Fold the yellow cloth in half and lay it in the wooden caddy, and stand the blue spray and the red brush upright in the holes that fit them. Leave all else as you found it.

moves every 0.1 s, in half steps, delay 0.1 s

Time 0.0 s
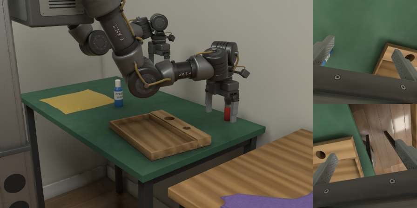C518 R549605543500600500554500416110e484561510 L497592651500600500554500416110e434553612

hold
R500498502
R503496508500498498500
R507492519501494494500
R509486533503490492500
R511480547502486488500
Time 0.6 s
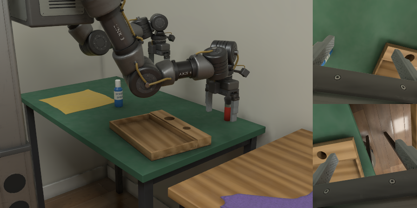C518 R550604545502600500556499417110e485561510 L497592651500600500554500416110e434553612

R511474561504484483500
R511470571503480481500
R506466584505476479500
R502464593505470477500
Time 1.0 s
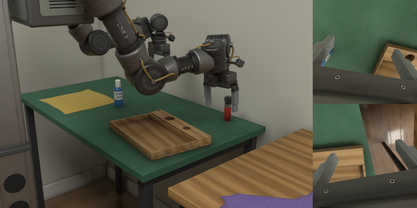C518 R552600555512599503564495423110e488560511 L497592651500600500554500416110e434553613

R493464600505468477500e529478516
R485466605505464477500e533476519
R471470605505460477500e533476517
R460478601505458477500e530476514
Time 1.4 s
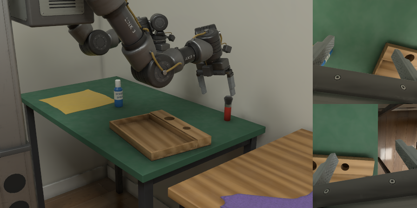C518 R551593574526596509577485438110e493556514 L497592651500600500554500416110e434553613

R449486592503456479500e532474513
R440496584500456484500e533472515
R432502575500456486500e533470515
R427504567502460488500e535466515
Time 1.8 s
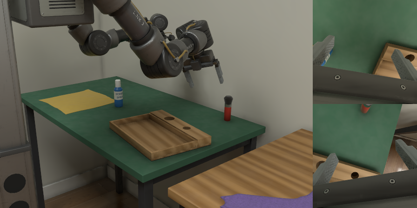C518 R542590593535592519589474462110e500551517 L497592651500600500554500416110e434553612

R423498564507464491500e539462516
R415484567514468498500e540454522
R404474565519474505500e542448524
R391468555520478515500e544440526
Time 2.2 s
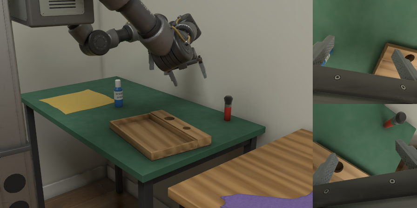C518 R527589606536588531593468484110e507543520 L497592651500600500554500416110e434553612

R380468538517482522500e545434528
R376478512510486529500e544430526
R384494483500490530500e542430522
R398508450491494532500e539430518
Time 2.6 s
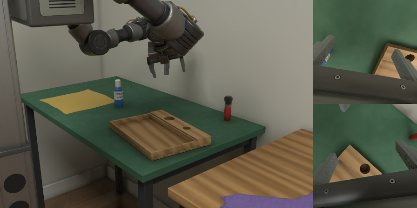C518 R505584614521587545598481492110e515531525 L497592651500600500554500416110e434553613

R418518425480498529500e535432517
R440526406471504524500e531434516
R458528397466508519500e526438514
R476526394466510513500e522444511
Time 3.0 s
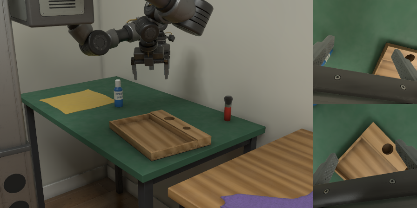C518 R488587601504593535600498495110e522518528 L497592651500600500554500416110e434553612

R488522395465512509500e519450507
R500516403469514507500e515456506
R503512413470514504500e511462506
R508508428476512502500e509470505
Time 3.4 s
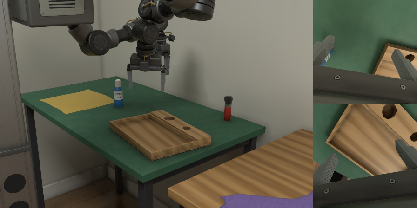C518 R486592581500599514599502486110e526509529 L497592651500600500554500416110e434553612

R507504448482508499500e505478505
R505500467488506500500e503486504
R502498484
hold
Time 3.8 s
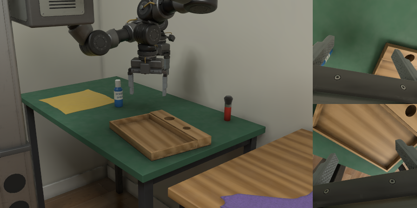C518 R487593570500600501598500480110e528504530 L497592651500600500554500416110e434553612

R498500500
hold
hold
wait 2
B500500506
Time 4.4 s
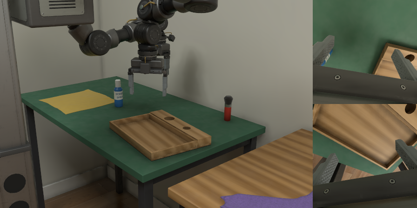C518 R487593569500600500598500479110e528504530 L497592651500600500554500416110e434553612

B500500519
L498500500 B500500537
L495500505 B500500553
R497500505 B500500564
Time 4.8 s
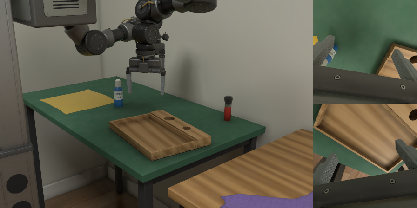C518 R484593575500600500599501486110e528504536 L488592657500600500560500420110e430553614

B500500569
B500500569
R500500498 B500500565
B500500554
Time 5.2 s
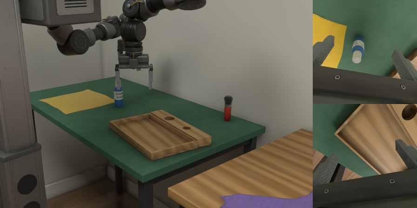C518 R472593591500600500600500506110e523504561 L459592672500600500575500433110e412553618

B500500540
B500500524
R504500497 L504500497
L506498497 B500500502
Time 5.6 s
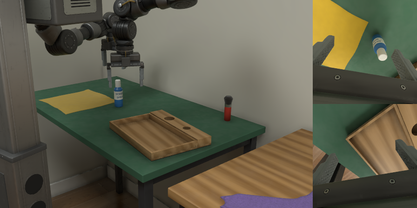C518 R465593598500600500599500516110e517504575 L444592678500600500581500441110e400553618

B500500501
B500500504
B500500506
B500500508
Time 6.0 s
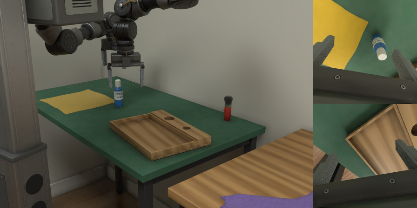C518 R465594597500600500599500517110e517504576 L444592677500600500581500442110e400553618

B500500509
B500500511
B500500512
B500500513
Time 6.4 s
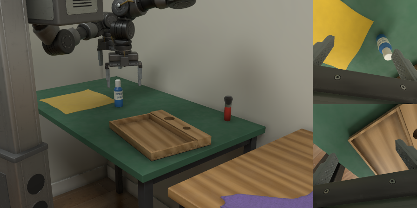C518 R463594599500600500598500520110e516504579 L439592679500600500583500444110e397553618

B500500513
B500500515
B500500516
B500500517
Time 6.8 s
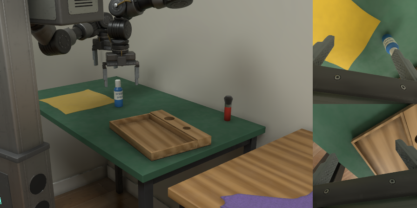C518 R460594602500600500597500524110e514504583 L433592680500600500585500448110e394553618

B500500517
B500500518
B500500518
B500500519
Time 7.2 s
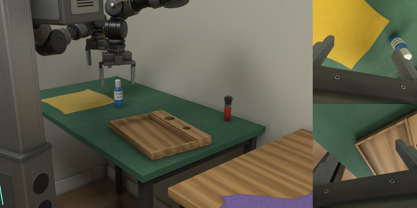C518 R456594605500600500596500529110e511504589 L425592681500600500588500452110e389553617

B500500518
B500500518
B500500518
B500500518
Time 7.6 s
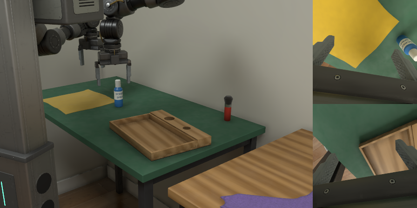C518 R451594608500600500594500534110e506504596 L415592682500600500591500458110e383553616

B500500517
B500500517
B500500516
B500500515
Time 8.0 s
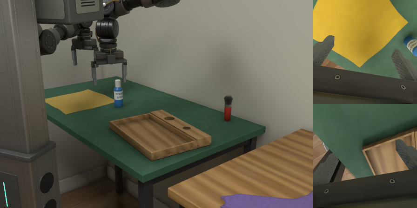C518 R447594610500600500592500538110e503504600 L408592683500600500592500462110e379553615

B500500514
B500500513
B500500511
B500500510
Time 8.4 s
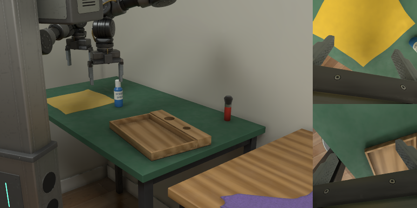C518 R444594611500600500591500542110e500504604 L402592683500600500594500465110e375553614

B500500510
B500500508
B500500506
B500500504
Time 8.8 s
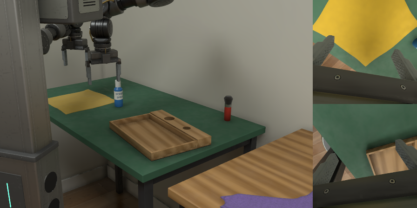C518 R441594612500600500590500544110e498504607 L398592683500600500595500468110e373553613

B500500503
hold
hold
hold
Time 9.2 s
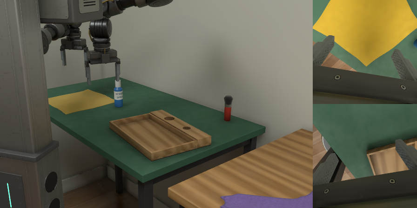C518 R441594613500600500589500545110e497504608 L397592683500600500595500468110e372553613

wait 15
B498500500
B488500500
B472500500
B457500500
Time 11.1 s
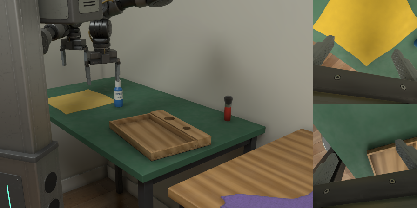C518 R441594612500600500589501545110e496504606 L397593682500600500595500468110e372553612

B448500500
B443500500
B444500500
B453500500
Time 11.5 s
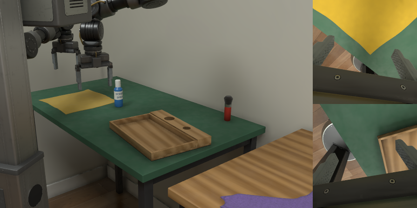C518 R434593592500600500589500545110e490504587 L390592662500600500595500468110e365553592

B465500500
B482500500
B496500504
B504500516
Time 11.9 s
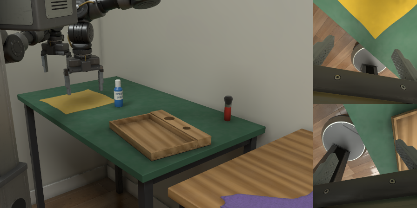C518 R429593577500600500589500545110e485504572 L385592647500600500595500468110e360553578

B507500533
R496500503 L496502501 B509500548
L492500499 B512501560
L492500499 B514501568
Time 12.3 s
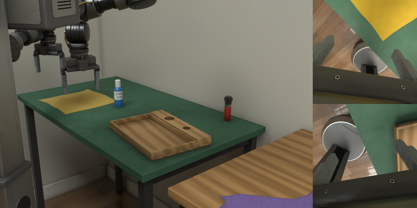C518 R423594583499600500585501552110e479504582 L373592649499600500597500476110e354553577

B514501571
B514501571
B513501566
B512501558
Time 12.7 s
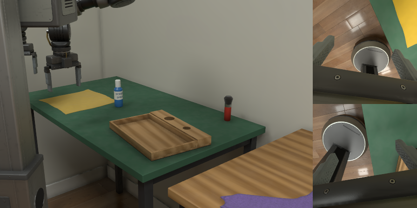C518 R404594593500600500573500568110e459504604 L341592648500600500600500497110e338553574

B509501547
B506500532
L504498499 B503500515
R506500497 L508498501 B506500499
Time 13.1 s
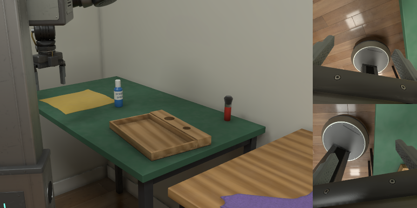C518 R390594598500600500563500578110e443504616 L320592643500600500599500511110e328553569

B515500484
R504500501 B528499470
L501504508 B541499458
R502504512 L502506512 B551498448
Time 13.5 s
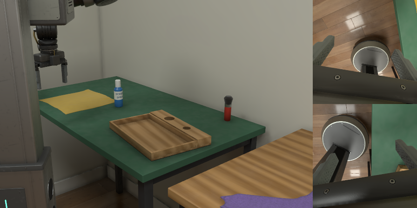C518 R393593602500600500565500576110e447504620 L325591650500600501600500507110e329553578

B558497442
B561497437
L505496495 B564496436
B562496438
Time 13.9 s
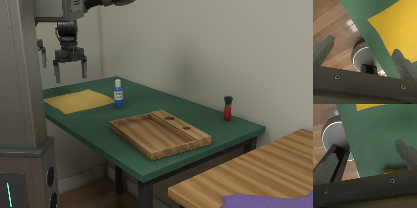C518 R409594626500600500577500564110e465504633 L350592684500600500600500491110e342553610

B558497443
B550498452
B540498460
L495496495 B529499470
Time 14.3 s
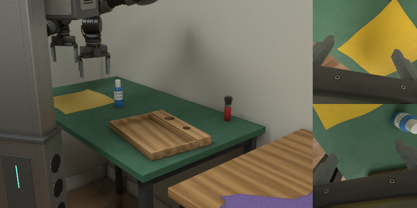C518 R429594646500600500586501551110e485504643 L381592713500600499597500474110e360553641

B516499484
L493496493
hold
R493498497
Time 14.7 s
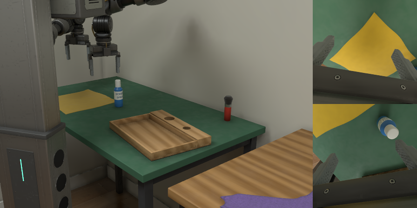C518 R437594651499600500589501545110e493504646 L393592721499600500595500469110e367553651

hold
hold
hold
hold
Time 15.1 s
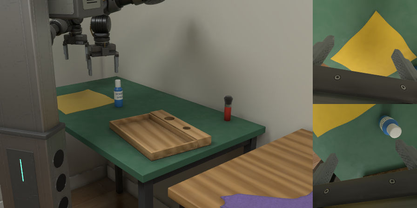C518 R436594650500600500589500546110e492504646 L391592720500600500595500469110e367553650

hold
hold
hold
hold
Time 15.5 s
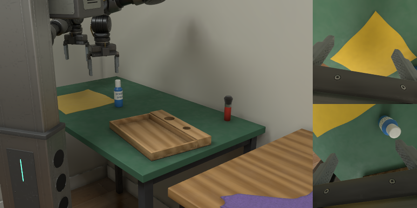C518 R436594650500600500589500546110e492504646 L391592720500600500595500469110e367553650

L502500502
L503494506504502501500
L506484513508504503500
L511474523517506504500
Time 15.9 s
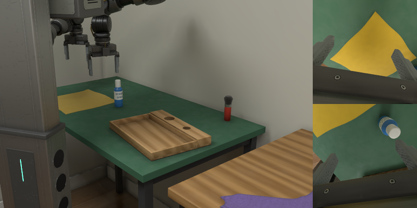C518 R436594651500600500589500546110e492504646 L392592721500600501595501469110e367553651

L519462534523510505500
L528452540529514506500
L537440545533518507500
L545432544537522507500e492482527
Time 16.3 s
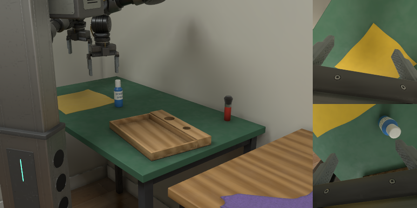C518 R436594650500600500589500546110e492504646 L395585727497599515593509463110e365552653

L555424540541526506500e490480530
L566420535545532505500e487478532
L576422523545538505500e481478533
L587432511542544508500e479472537
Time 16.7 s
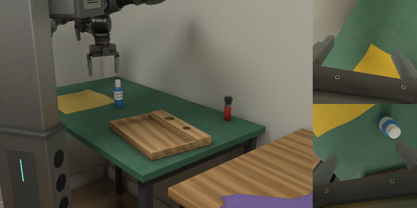C518 R436594650500600500589500546110e492504646 L405571735497591542585525453110e363548659

L595454500536552509500e480468539
L596482492528560514500
L589512487519566519500
L577536485512568525500
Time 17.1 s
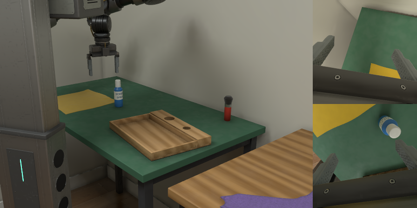C518 R436594650500600500589500546110e492504646 L423561736509577563563544436110e359542667

L556554484508568527500e474456542
L536564481504566528500e470450543
L517562479504564528500e466444545
L506548475504564526500e466438545
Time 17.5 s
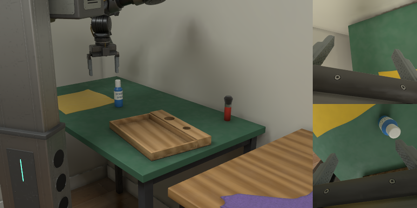C518 R436594650500600500589500546110e492504646 L435570732524576560520557420110e354533675

L498534470502562524500e466432545
L484528462497560523500e466426543
L464530459493556523500e463424540
L439538456488550526500e461424536
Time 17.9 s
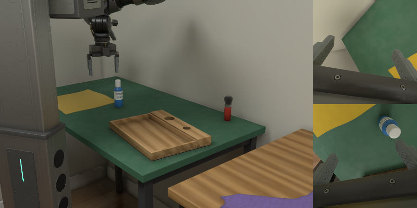C518 R436594651500600500589500546110e492504646 L435578726534580550477558422110e348520684

L417542460484542529500e464422532
L399542462480536531500e463428526
L386538466478530532500e462432520
L380532467478524530500e464438515
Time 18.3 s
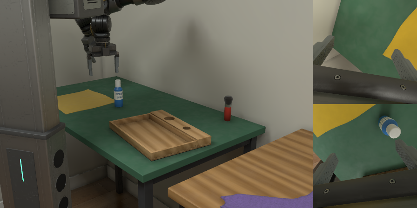C518 R436594651500600500589500546110e492504646 L418587718528591530442541430110e339503691

L376526470478518528500e463442511
L380520471477512526500e469448509
L387512474477508524500e473454506
L401506476481506521500e481460505
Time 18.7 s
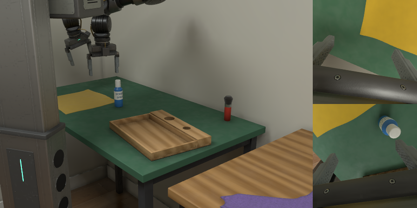C518 R436594650500600500589500546110e492504646 L397592712515598515430521432110e333495692

L416502478484504516500e480466503
L430500480486502514500e486472502
L447500486490502512500e488480500
L466500491493500507500e496488501
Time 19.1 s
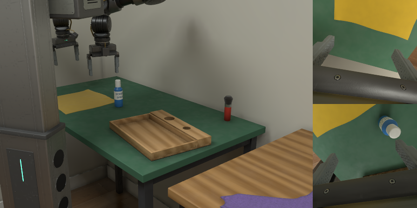C518 R436594650500600500589500546110e492504646 L379593708503600503426505433110e328488693

L483500496e496494501
hold
hold
hold
